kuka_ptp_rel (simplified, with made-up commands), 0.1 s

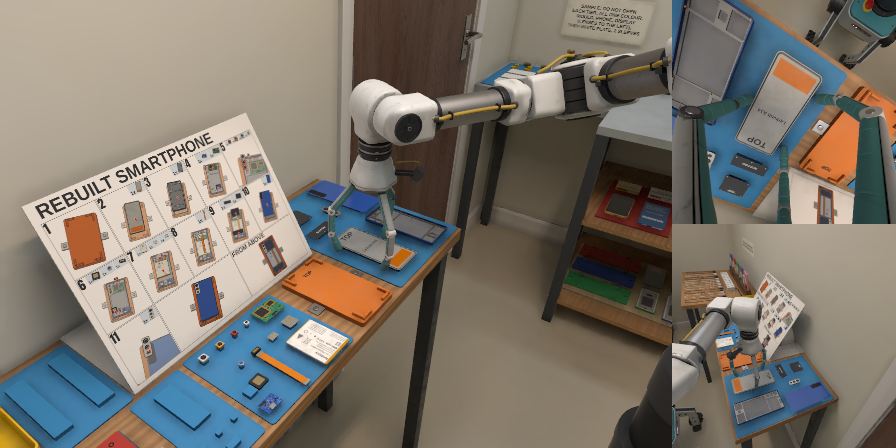R joints 52 48 -69 109 63 -90 -30, 530 -225 17, 0 0 -100, 6 100 0, 106, tips 0 -59 200, 51 29 200, -51 30 200. Torso joints 422. Base. Camera 149 524 612, 44 -72 -54, -85 -53 1

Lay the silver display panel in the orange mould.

GRIP(94.3)
SET_thumb({thumb_x 0.0, thumb_y 6.0, thumb_z 0.0})
SET_index({index_x -5.0, index_y -3.0, index_z 0.0})
SET_middle({middle_x 5.0, middle_y -3.0, middle_z 0.0})
